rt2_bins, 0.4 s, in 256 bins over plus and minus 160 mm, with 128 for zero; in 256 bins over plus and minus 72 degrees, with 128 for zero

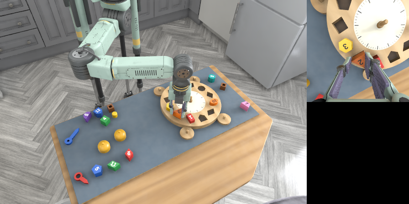R 705 56 68, 0 0 -100, 58 81 0, 35. Base. Camera 1205 -324 838, -58 31 -75, 47 88 0

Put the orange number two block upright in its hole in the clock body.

0 128 128 120 128 128 128 202 128 128 128
